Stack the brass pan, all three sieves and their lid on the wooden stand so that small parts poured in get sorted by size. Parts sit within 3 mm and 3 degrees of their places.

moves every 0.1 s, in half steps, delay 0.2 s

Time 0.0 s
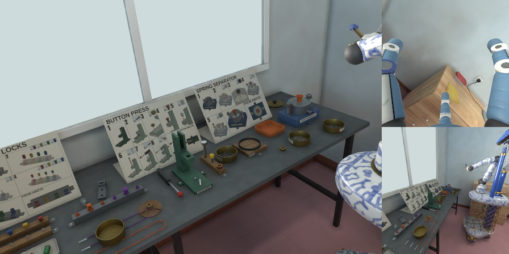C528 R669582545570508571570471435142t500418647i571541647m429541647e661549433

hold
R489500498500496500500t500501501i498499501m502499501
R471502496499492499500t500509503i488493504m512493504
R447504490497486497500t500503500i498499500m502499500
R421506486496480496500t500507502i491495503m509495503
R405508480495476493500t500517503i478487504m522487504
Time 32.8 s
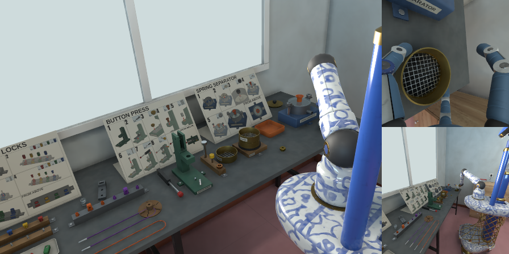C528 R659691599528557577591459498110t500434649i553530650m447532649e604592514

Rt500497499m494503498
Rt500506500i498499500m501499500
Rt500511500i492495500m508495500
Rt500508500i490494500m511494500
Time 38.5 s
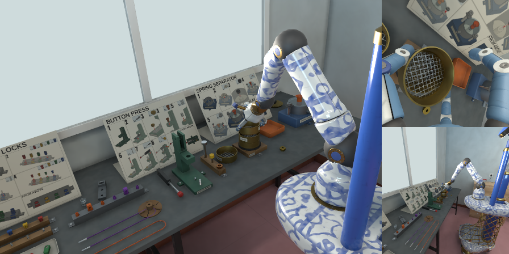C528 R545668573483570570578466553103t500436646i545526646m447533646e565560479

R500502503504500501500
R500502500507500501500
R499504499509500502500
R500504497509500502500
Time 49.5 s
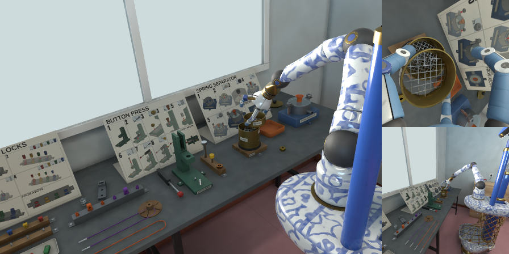C528 R546660571457579544536470589106t500438646i549528647m445535646e620568493

R486514509
R492510509
R495506506501500501500
R497502503503500503500
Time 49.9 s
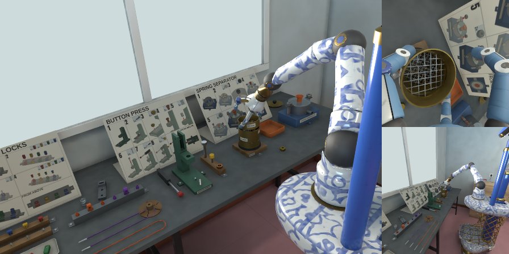C528 R542663573458580543535471589106t500438646i549528647m445535646e616570496

R500500500504500504500
R501502499506500505500
R501502499506500505500
R503502497506500505500
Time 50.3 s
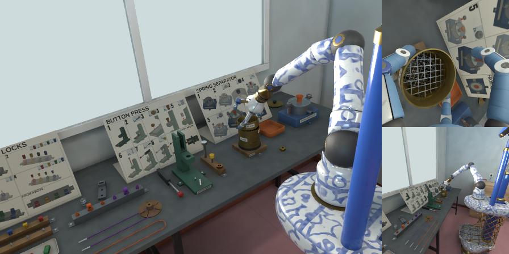C528 R542664574456578545536469588106t500438646i549528647m445535646e615569496

R503502497506500505500
R503504497506500505500
R503504497504500504500
R501502499
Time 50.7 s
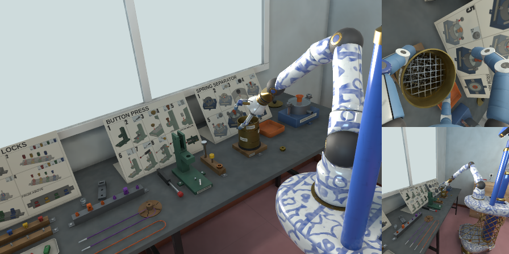C528 R542665573452573549538466586106t500438646i549528647m445535646e612567494

R501504499t500504501m505495501
Rt500501500m502498500
Rt500499500m499500500
Rt500498500i501501500m498500500
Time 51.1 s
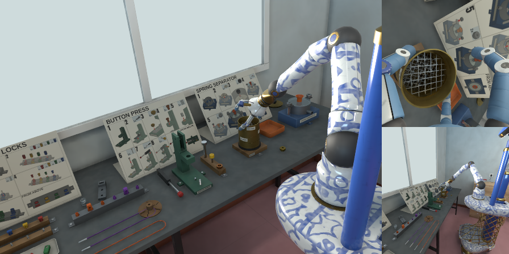C528 R542665573452572550538466586106t500438646i549528647m445535646e611566494

Rt500498500i502501500m498500500
R499500501501500501500t500497500i503502500m498501500
Rt500495500i507504500m495502500
Rt500492500i513507500m491503500
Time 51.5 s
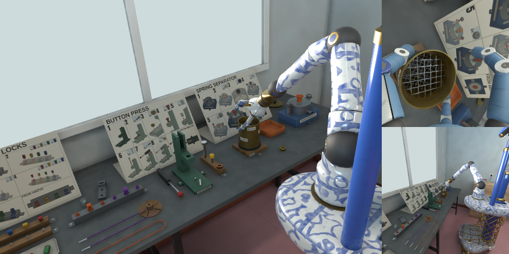C528 R542665573452572550538466586111t500435646i550529647m443536646e611566494

Rm494501501
Rm498499500
hold
Rm502498500
